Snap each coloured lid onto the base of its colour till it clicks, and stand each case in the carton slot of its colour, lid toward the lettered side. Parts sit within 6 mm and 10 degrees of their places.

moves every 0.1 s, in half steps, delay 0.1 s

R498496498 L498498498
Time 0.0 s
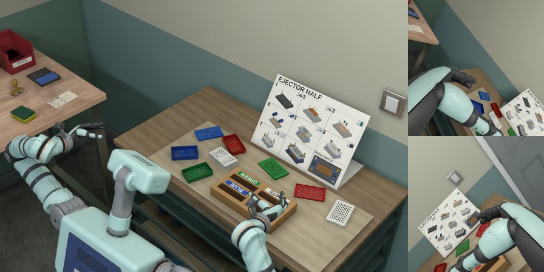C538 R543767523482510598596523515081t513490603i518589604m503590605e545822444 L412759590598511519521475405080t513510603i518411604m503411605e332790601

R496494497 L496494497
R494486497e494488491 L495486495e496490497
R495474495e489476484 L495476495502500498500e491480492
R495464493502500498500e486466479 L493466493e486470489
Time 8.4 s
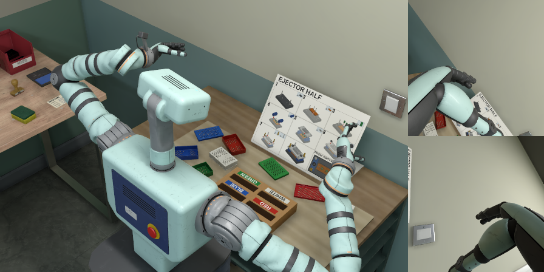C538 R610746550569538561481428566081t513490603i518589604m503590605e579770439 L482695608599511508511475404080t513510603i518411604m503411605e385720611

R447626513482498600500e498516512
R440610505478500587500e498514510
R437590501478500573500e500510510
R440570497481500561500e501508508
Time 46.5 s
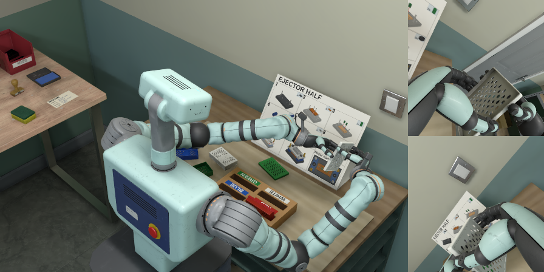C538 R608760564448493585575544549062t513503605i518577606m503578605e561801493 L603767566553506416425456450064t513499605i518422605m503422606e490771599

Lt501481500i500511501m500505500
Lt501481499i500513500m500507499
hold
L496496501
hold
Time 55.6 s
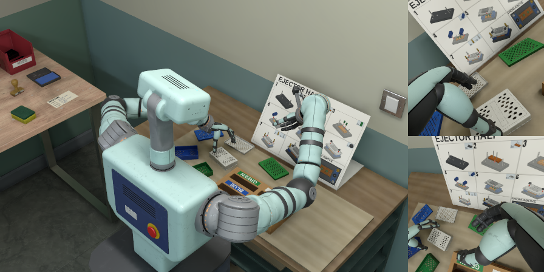C538 R563770610419555521556562555046t513510604i518569605m504568605e568769525 L515816638518596477420501441080t513508604i518414605m503414605e416763628

hold
hold
hold
L499508496
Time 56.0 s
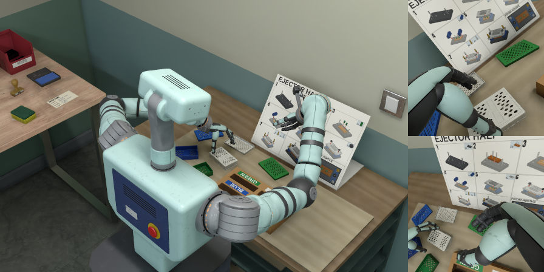C538 R563771610419555521556562555046t513510604i518569605m504568605e568769525 L515816638518595475419500442080t513508604i518414605m503414605e415763628

L501520496
L501532496
L501540496
L500538498
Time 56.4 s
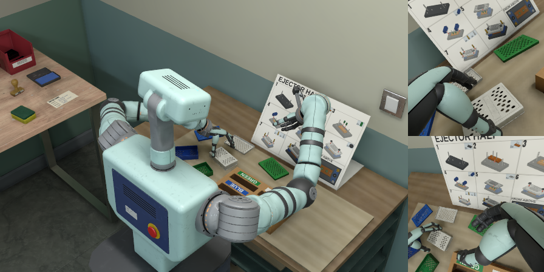C538 R563771610419555521556562555046t513510604i518569605m504568605e568769525 L515822637518595475419500442080t513508604i518414605m503414605e415766627

L501528496t500496500i500501500m500503500
L499516496t500490500i500507500m500508500
L499508496t500487500i500511500m500512500
Lt500488500i500511500m500512500
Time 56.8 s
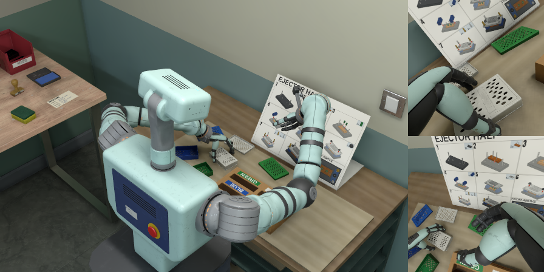C538 R563771610419555520556562555046t513510604i518569605m504568605e568769525 L515828637518595475419500441070t513501604i517419606m503419605e416770626

L500498498500500502500t500494500i500511500m500512500
Li500499500m500501500
Lt500489500i500503500m500501500
Lt500479499i500506500m500502499
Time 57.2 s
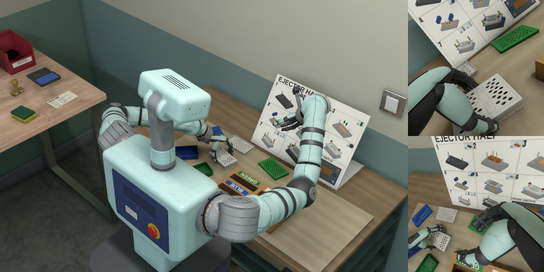C538 R563771610419555521556562555046t513510604i518569605m504568605e568769525 L515829638518595475419499442059t513498604i518425606m503426606e416770626

Lt501477498i500512500m500506499
L501496496m500508499
L501488496i500513500m500509499
R501496496500498500500 L500480498
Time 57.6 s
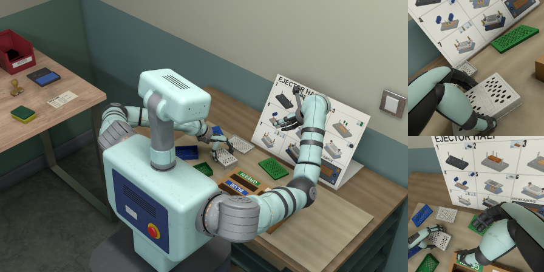C538 R563771610419555520556562555046t513510604i518569605m504568605e568769525 L515828637518595475419499441057t513494604i518424605m503424605e416770626

L500466500
L506454503500498500500
L515450517500494500500
L528454534500492500500
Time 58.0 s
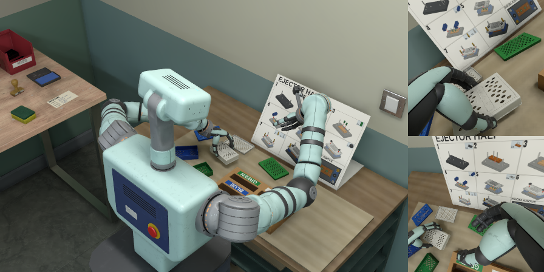C538 R563770610419555520555562555046t513510604i518569605m504568605e568769525 L516821639518595475420499440057t513494605i518424605m503424605e416766627

L543464555500488500500
L553474567502484500500
L553480567502484500500
L546484559502486498500
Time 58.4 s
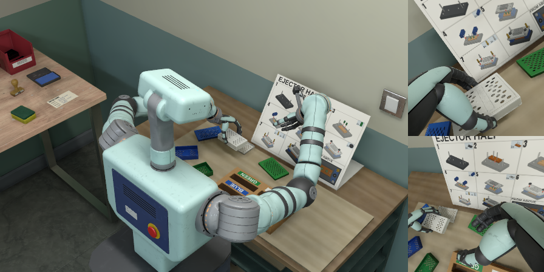C538 R563771610419555520555562555046t513510604i518569605m504568605e568769525 L525814652520595477426499433057t513494605i518424605m503424605e425764629

L531488540502490498500
L518492522502492498500
L508494510
hold
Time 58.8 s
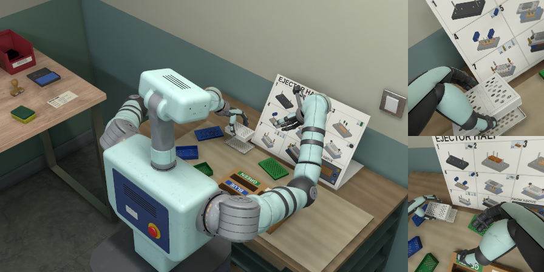C538 R563770610419555520555562555046t513510604i518569605m504568605e568769525 L532813660522595478431500428057t513494605i518424605m503424605e435764630

hold
hold
hold
L499508496t501476496i499516499m500510499
L499522496t503464491i499525497m501514498
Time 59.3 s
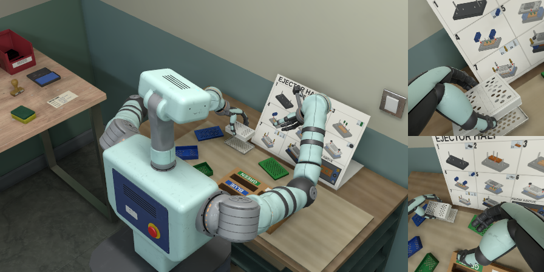C538 R563770610419555520555562555046t513510604i518569605m504568605e568769525 L532813661523595479431500428057t513494605i518424605m503424605e435765630

L497534495500502500500t503462490i499526497m501515498
L497544493t503461490i500527497m501516498
L499542496t503461489
L500532498500500500500
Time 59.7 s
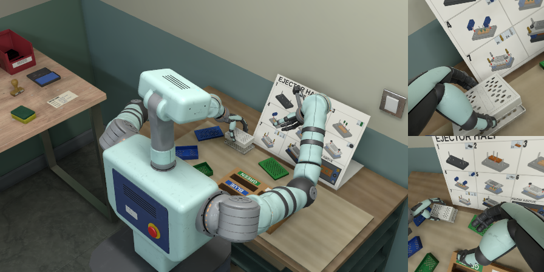C538 R563770610419555520555562555046t513510604i518569605m504568605e568769525 L531822660522595478430500428056t513493605i518425605m504424605e436768628

L499522496
L499512496
L499506496
L501502496
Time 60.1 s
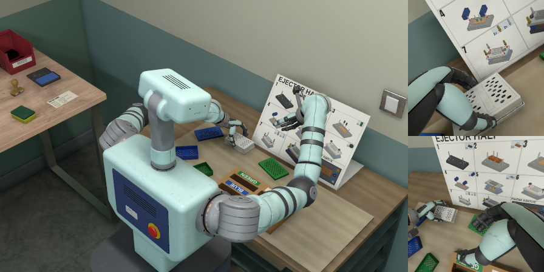C538 R563770610419555520555562555046t513510604i518569605m504568605e568769525 L531827660522595478430500428056t513493605i518425605m504424605e437771627

L500500498
hold
hold
hold
L499500496
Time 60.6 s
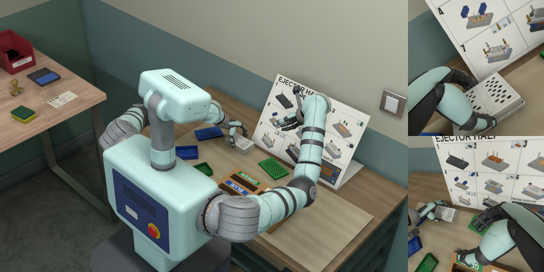C538 R563770610419555520555562555046t513510604i518569605m504568605e568769525 L531828660522595478430500429056t513493605i518425605m504424605e437772627

L499508496
L499512496
L499516496
hold
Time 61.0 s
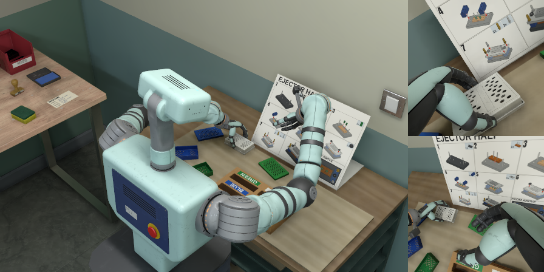C538 R563770610419555520555562556046t513510604i518569605m504568605e568769525 L531828660523595479430501428056t513493604i518425605m504424605e437772627

L500516498
hold
L499516496
hold
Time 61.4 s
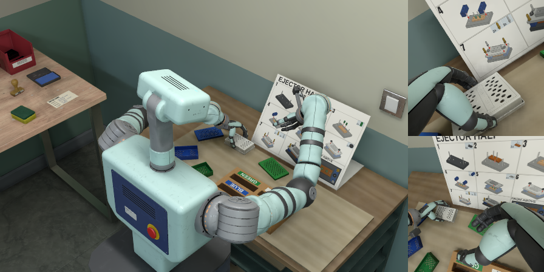C538 R563770610419555520555562556046t513510604i518569605m504568605e568768525 L532829660523595479430501428056t514493604i519425605m505424605e438773626

hold
L499508496t502465492i499523498m499513499
R502500500 L499498496t501468494i499520498m499512499
R502500502 L499478496t501471495i499518499m499511499
L499454494500500500500t501473496i499517499
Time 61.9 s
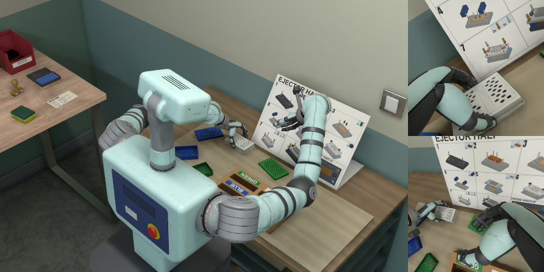C538 R563771610419555520555562555046t513510604i518569605m504568605e568769525 L532828660522595479430500428056t513493604i519425605m504424605e438773627

R499496496500502500500 L501436484505502497500t502474496i499516499m500510499
L503430474509504494500t502475496i499515499m500509499
L507434461516508489500t502476496
L511442451521512486500t501477497i499514499
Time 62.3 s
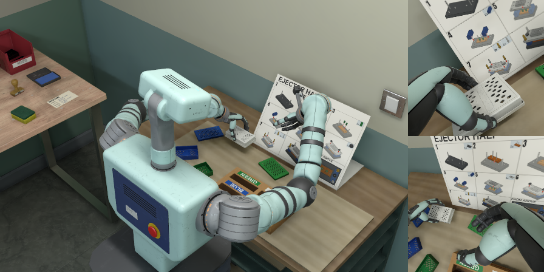C538 R563771610419555520556562555046t513510604i518569605m504568605e568769525 L532815657526595483429507430056t513494604i518425605m504424605e434768629

R500498498 L510448447523512484500
L510450445526512482500
L512448443526514480500i500514500
L512448443526514480500m500508499
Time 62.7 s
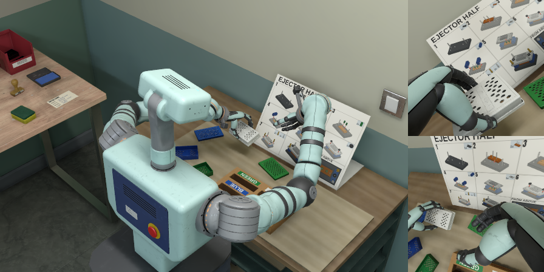C538 R563771611419554520556563555046t513510604i518569605m504568605e568768525 L535804646537593498425528440056t513494604i517425605m503424605e428769628

L510448443526512482500t501478497
L510450443526512482500
L512450443526514482500
L512450443526514482500
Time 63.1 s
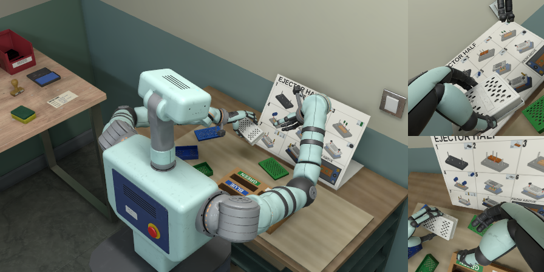C538 R563771611419555520556563555046t513510604i518569605m504568605e568768525 L538793634550586512425549455057t513494604i518425605m503424605e425773626

L510450443526512482500
L510452445526512482500
L511454451526512482500
L510462457521510486500
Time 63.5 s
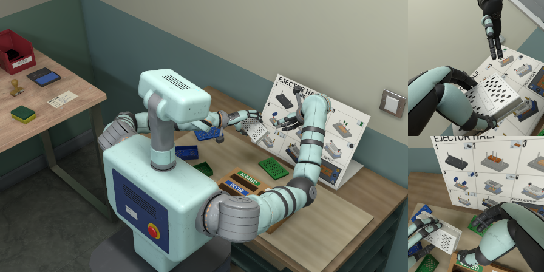C538 R563771611419555520556563555046t513510604i518569605m504568605e568768525 L541782623562575523430566474057t513494604i518425605m503424605e426778624

L506474469514508490500t500478498
L504482480507506493500
L502490490
hold
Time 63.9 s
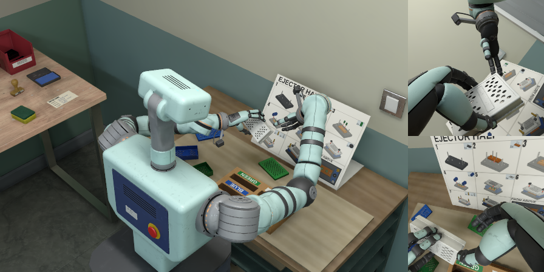C538 R563771611419555520556563555046t513510604i518569605m504568605e568768525 L542777618568568526433573484057t513494604i518425605m503424605e427781622

hold
R488500498
R478506498e501504496
R467514500500500502500e501508492
R463518503e494512497 L499496496502500500500
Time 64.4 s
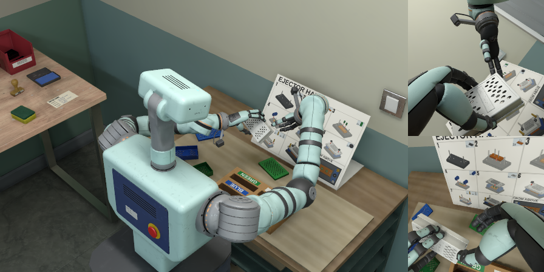C538 R561772611419555520556562555046t513510604i518569605m504568605e568769525 L543777618568568526433573484057t512494605i518425605m503424605e428781622

R467516504e494512499
R473512503t500504500i500497500m500497500e496508499
R482508501t500509500i500492500m500492500e496506499 L500498498
R490504498t500512500i500488500m500488500
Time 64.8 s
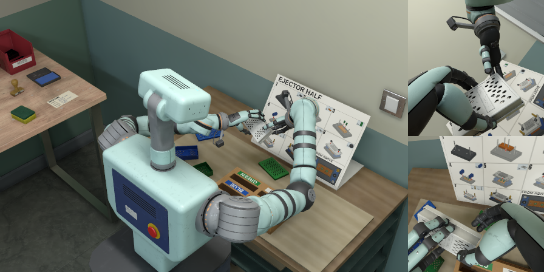C538 R554776612418554520555563555045t513511604i518568605m504568605e567772524 L542777618568568527433573484057t512494605i518425605m503424605e428781622

Rt500512500i500488500m500488500
Rt500510500i500488500m500488500
Rt500508500i500494500m500495500
Rt500501499i500498499m500500499
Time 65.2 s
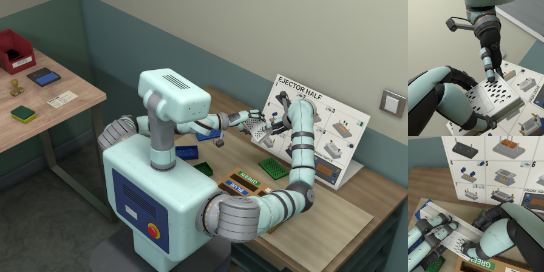C538 R553777612418554520555563555021t513522605i518556606m504556606e566772524 L543777618568568527433573485057t512494605i518425605m503424605e428781622

Rt500508497i499496498m500499498
Rt501514495i499491497m500496498
Rt502518494i499488496m500494498
Lt500489499i500507500m500504500
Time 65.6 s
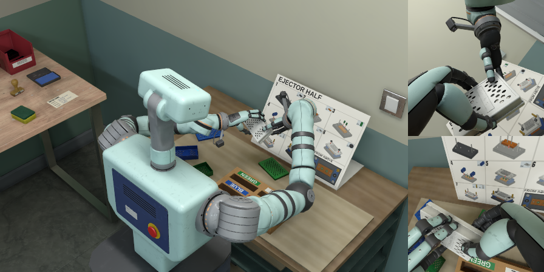C538 R553777612418554520555563555020t513523604i518555605m503556605e566772524 L543777618568568527433573484057t512494605i518425605m503424605e428781622

Rt502517495i500487496m500493498 Lt499500500i500501500m500501500
Lt500501500i500499500m500499500
Lt500502500i500498500m500498500
Rt501518494 Lt500501500i500498500m500498500
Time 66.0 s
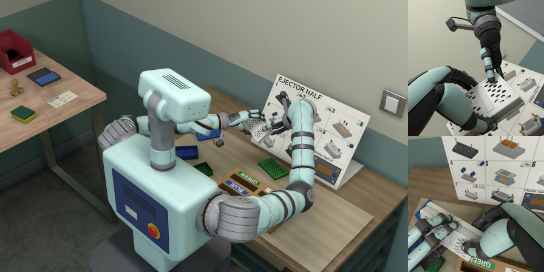C538 R553777612418554520555563555019t513523604i518555605m503555605e566772524 L543777618568568527433573484060t512496604i518423605m503423605e428781622

Lt500502500i500497500m500497500
Lt500509500i500492500m500492500
Li500493500m500494500
Li500496500
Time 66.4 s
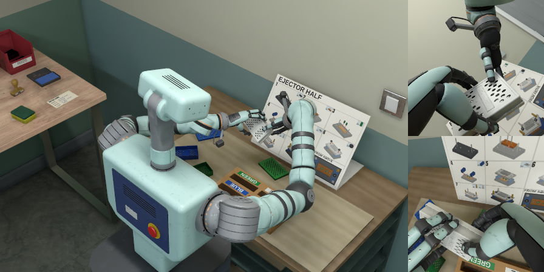C538 R553777612418554520555563555019t513523604i518554605m503555605e566772524 L543777618568568527433573484071t512502605i518417605m503418605e428781622

hold
L497494495t501504499i500497499m500496500
L491490494
R499498494500500498500 L483482491
R501500486503500494500 L476472487i500499500e486478510
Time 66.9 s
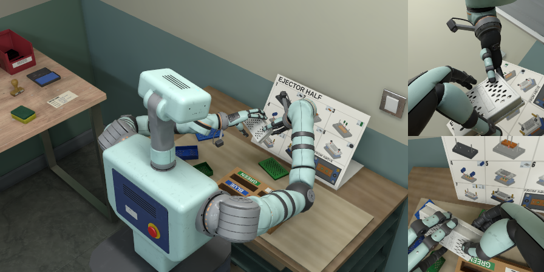C538 R553777612418554520555563555019t513523604i518554605m503555605e566772524 L542776618568568527433573484080t513508604i518413605m503413605e427780622

R503504472504498489500t502518494 L474474487497498504500t500501500
R508510457505496483500 L482486489494496509500
R511516441508494477500 L499508494493496515500
R513520431509494473500 L520534500490494523500
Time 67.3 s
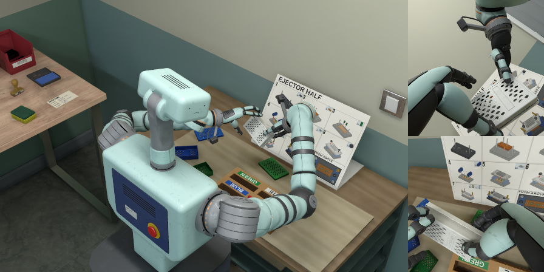C538 R554779607423560521560557557019t513524604i518554605m503555605e569776519 L537772616566571526431570482080t513510604i518412605m503412605e424776624

R513522429509494471500 L535552507485492526500
R513522427508492469500m501493497 L541560510485490528500
R511522427508492469500e506538436 L543564510484490530500
R509522426510492469500e500542435 L543566510484490532500
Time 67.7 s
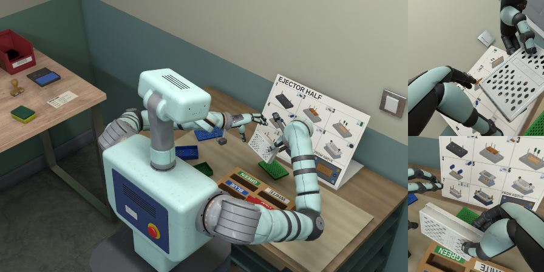C538 R557784592437574523568538563019t513524604i518555605m503555605e572784505 L543784617550584522421554471080t513510604i518412605m503412605e434776625

R509522426510494469500e497538430 L543566512484490530500
R511522427510494469500e493536428 L543564512484490530500
R511526431507494471500 L543564510484490530500
R510534437507494473500 L543568512484490530500
